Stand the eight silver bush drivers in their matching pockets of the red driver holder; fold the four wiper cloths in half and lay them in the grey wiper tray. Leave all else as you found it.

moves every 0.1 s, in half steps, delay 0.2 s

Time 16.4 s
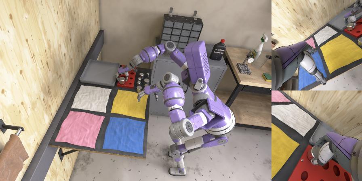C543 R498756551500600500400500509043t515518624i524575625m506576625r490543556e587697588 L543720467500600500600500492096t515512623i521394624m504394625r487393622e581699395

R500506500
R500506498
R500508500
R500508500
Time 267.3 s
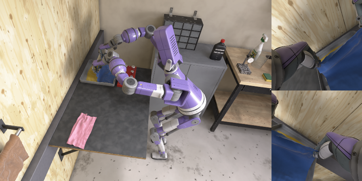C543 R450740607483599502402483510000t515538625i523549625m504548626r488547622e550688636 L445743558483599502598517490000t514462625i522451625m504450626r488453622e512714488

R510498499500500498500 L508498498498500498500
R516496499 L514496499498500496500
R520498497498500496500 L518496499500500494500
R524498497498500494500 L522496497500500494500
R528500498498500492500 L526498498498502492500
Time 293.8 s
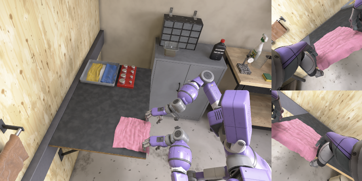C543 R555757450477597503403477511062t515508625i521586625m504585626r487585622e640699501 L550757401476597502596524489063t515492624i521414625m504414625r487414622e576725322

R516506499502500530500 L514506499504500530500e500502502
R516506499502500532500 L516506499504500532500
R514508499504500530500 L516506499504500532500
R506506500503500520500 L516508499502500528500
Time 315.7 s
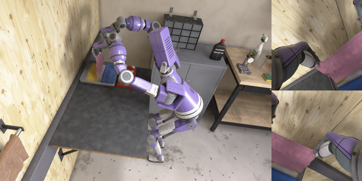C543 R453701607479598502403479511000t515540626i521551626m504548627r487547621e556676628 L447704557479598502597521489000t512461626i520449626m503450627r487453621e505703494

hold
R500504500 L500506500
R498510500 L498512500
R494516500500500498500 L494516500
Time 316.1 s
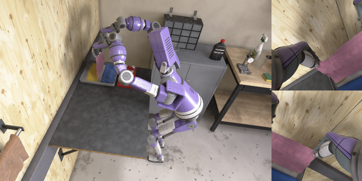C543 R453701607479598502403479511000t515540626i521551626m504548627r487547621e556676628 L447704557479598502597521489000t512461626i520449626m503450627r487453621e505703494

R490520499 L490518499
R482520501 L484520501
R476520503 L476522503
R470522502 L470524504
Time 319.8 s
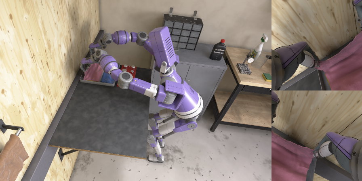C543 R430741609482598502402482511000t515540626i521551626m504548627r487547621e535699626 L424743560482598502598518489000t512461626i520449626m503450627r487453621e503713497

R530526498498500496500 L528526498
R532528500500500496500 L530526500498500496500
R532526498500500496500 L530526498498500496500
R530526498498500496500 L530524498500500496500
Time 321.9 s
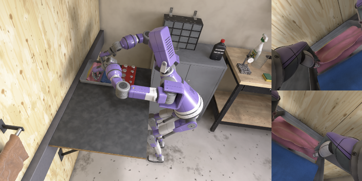C543 R451759608490599501401490512000t515540626i521551626m504549627r487547621e548703639 L445759558490599501599511489000t512461626i520449626m503450627r487453621e501721483

R510504501501500514500 L508504500501500514500
R508506500501500512500 L508502500501500512500
R506504498501500510500 L506502498501500510500
R504502498 L502502498
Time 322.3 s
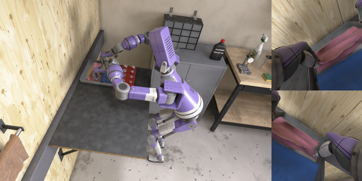C543 R453759608481598502402481511000t515540626i521551626m504548627r487547621e551705641 L446759558481598502597519489000t512461626i520449626m503450627r487453621e501722481

hold
R500500500500500500500
hold
hold
Rt501514495i499493497m500498497r500503501 Lt504487495i501507497m501502497r500496501
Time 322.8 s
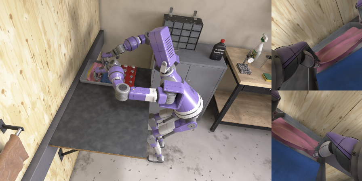C543 R453760607478597503403477511000t515540626i521551626m504548627r487547621e552705642 L447760558477597503597523489000t512461626i520449626m503450627r487453621e501722480

Rt500502498i500504500m500507499r500508500 Lt503499498i501497500m501494499r500492500
R500498500t500493498i500510500m500512499r500514501 L500498500t503507499i501490500m501488500r500487501
Rt500493498i500512500m500513499r500509500 Lt502508500i500486501m501489500r500491500
R500498502t501492499i500512498r500508500 L500498502t501509500i500490499r500492500
Rt500496500i500506499m500503500 Lt500504500i500497499m500498499
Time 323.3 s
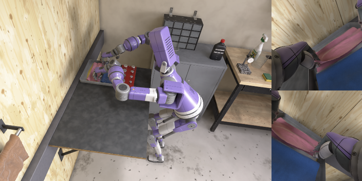C543 R453760607478597503403478511007t515535624i521557626m504559625r487559622e552705642 L447759558478597503597523489009t515465624i521441626m504440626r487442622e501722480

Ri500501500 Lt500501500
Li500501500
hold
hold
R504496498 L504498498
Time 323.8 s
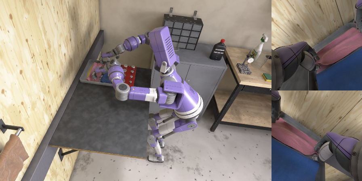C543 R453759608478597503403478511016t515531624i521562625m504562625r487562621e552705642 L447759558478597503597523489016t515469625i521438625m504438625r487438621e501722480

R510494499 L510494499
R516490497 L516490497
R520488497 L522486497498500498500
R524482497498500496500 L526484498498500494500
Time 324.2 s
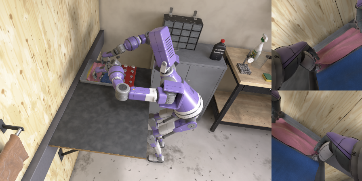C543 R455758607478597503403478511016t515531624i521562625m504562625r487562621e553705643 L448758558477597503597523489016t515469625i521438625m504438625r487438621e501722480

R526478498499500490500 L526480498498502492500
R520474497499498490500 L522474497499500490500e502476496
R514472497499500490500 L516470497499500490500
R510468501498500492500 L512468499499500490500
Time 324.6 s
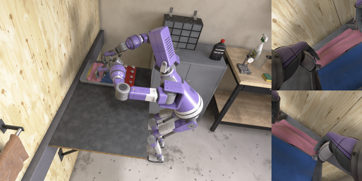C543 R460754607482598502402482511016t515531624i521562625m504562625r487562621e556703644 L454754557482598502598518488016t515469625i521438625m504438625r487438621e501719479

R506468500500500492500 L510470501498500492500
R504466500500500492500 L506468500498500492500
R502470498500500492500 L504472500500500494500
R500478498 L502476500500500496500
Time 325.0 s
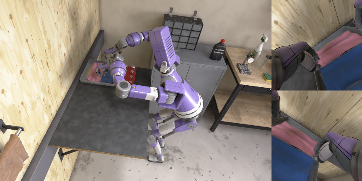C543 R462747607488599501401488511016t515531624i521562625m504562625r487562621e557699643 L456748557489599501599511488016t515469625i521438625m504438625r487438621e501715480

R500484500498500496500 L500482500500500496500
R500490502 L500490500
R500496500
hold
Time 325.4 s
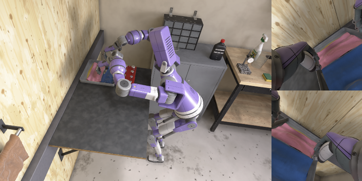C543 R462744607491600500401491511016t515531624i521562625m504562625r487562621e556697642 L456744557492600501599508488016t515469625i521438625m504438625r487438621e501713481

hold
R502494504t500497500i500503500m500503500r500503500e502506502 L500496498t500503499i500497500m500497500r500497500
R504488506t500492500i500509500m500509500r500509500 L502488494t500508499i500492500m500491500r500491500
R506480508t500486500i500514500m500514500r500514500 L504478492t500514500i500487500m500486500r500486500
R508470508t500483500i500517500m500515500r500512500 L507470490t500517500i500483500m500484500r500487500
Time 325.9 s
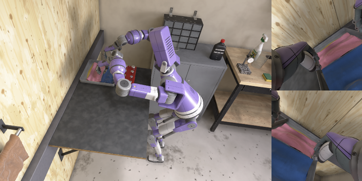C543 R462743607491600501401491511018t515530624i521563625m504563625r487564621e557698642 L457743557492600501599508488018t515470624i521437625m504437625r487436621e501713480

R512466509502500500500t500482500i500518500m500517500r500516500 L509466488t500518500i500482500m500483500r500486501e504474494
R514462507t500482500i500518500m500518500r500519500 L511464491498498500500t500518500i500482500m500482500r500484501
R516462503t500481500i500518500m500519500r500519500 L514460493t500519500i500482500m500482500r500481500
R518462499t500482499i500517499m500519500r500520500 L516460495500500500500t500515500i500482499m500482500r500482499
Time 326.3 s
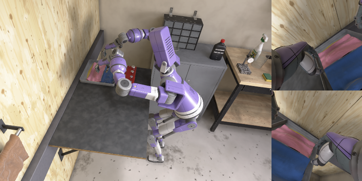C543 R464738609491600501401491511052t515514624i521581625m504579625r487578622e558696642 L458738555492600501599509488051t515486624i521419625m504420625r487422622e502710479

R520462497t500485499i500513499m500515500r500512500 L520460495t500515499i500487499m500485500r500486499
R520462495r500508500 L520464495r500491500
R520466495i500503499r500504500 L520466495i500497500r500494500
R518472495 L518472497
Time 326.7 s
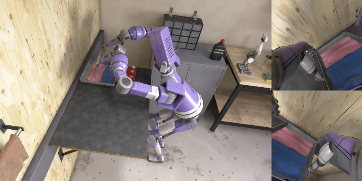C543 R468729609491600501401491511096t515489623i521604625m504604626r487603622e562693643 L462729554491600501599509489096t515509624i521395624m504396625r487398622e503704478

R514478497 L516480497
R510486497 L512486499
R506492498 L506492498
hold
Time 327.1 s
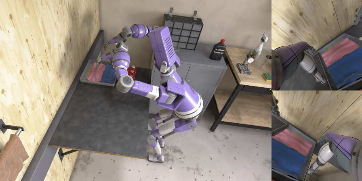C543 R472723608491600501401491511096t515488623i521606624m504606625r487607622e564692643 L466723553491600501599509489096t515512623i521395625m504394625r487394622e504702478

R500500500
hold
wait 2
B498500500
B491500500
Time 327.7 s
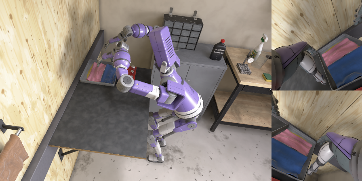C543 R472723607491600501401491511096t515488623i521606624m504606625r487607622e564692643 L466723553491600501599509489096t515512623i521395625m504394625r487394622e504701478

B480500500
B469500500
B459500501
B450500501
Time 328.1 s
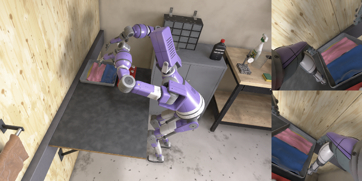C543 R479723607492600501401491511096t515488623i521606624m504606625r487607622e571692642 L473723552492600501599508489096t515512623i521395625m504393625r487394622e511701477

B444500501
B437500500
B433500501
L504498500 B431500501
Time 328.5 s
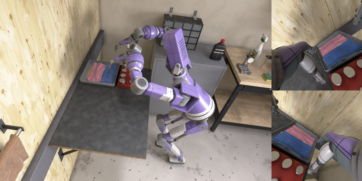C543 R502723604492600501401491511096t515488623i521606624m504606625r487607622e594692639 L495723549492600501599508489096t515512623i521395625m504394625r487394622e534701475

B431500501
B430500501
B432500501
B435500501
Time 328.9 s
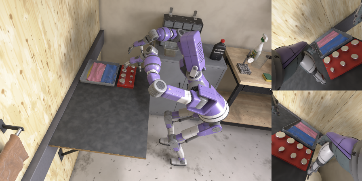C543 R530723600491600501401491511096t515488623i521606624m504606625r487607622e622692636 L524723545491600501599509489096t515512623i521395625m504394625r487394622e563701471

B442500500
B450500500
B458500500
B467500501
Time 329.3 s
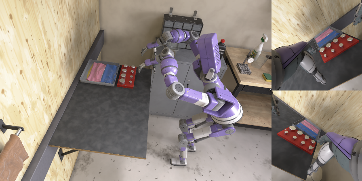C543 R556722597491600501401491511096t515488623i521606624m504606625r487607622e647692633 L550722542491600501599509489096t515512623i521395625m504394625r487394622e588701468

B477500501
B488500500
hold
hold
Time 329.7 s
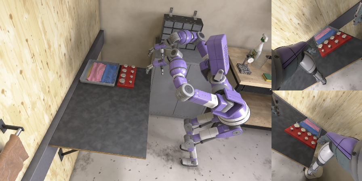C543 R566722595491600501401491510096t515488623i521606624m504606625r487607622e657692632 L561722541491600501599509490096t515512623i521395625m504394625r487394622e598701467

hold
hold
hold
hold
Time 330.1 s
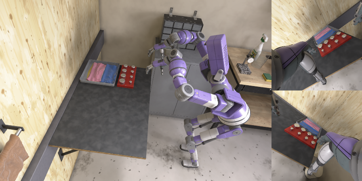C543 R566723596491600501401491511096t515488623i521606624m504606625r487607622e657692632 L560723541491600501599509489096t515512623i521395625m504394625r487394622e598701467

hold
hold
hold
hold
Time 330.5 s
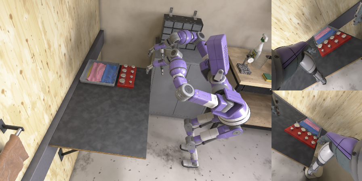C543 R566723596491600501401491511096t515488623i521606624m504606625r487607622e657692632 L560723541491600501599509489096t515512623i521395625m504394625r487394622e598701467

hold
hold
hold
hold
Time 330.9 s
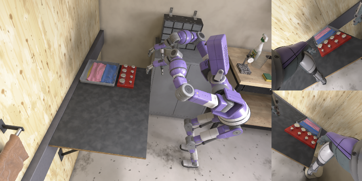C543 R566723596491600501401491510096t515488623i521606624m504606625r487607622e657692632 L560723541491600501599509489096t515512623i521395625m504394625r487394622e598701467

done
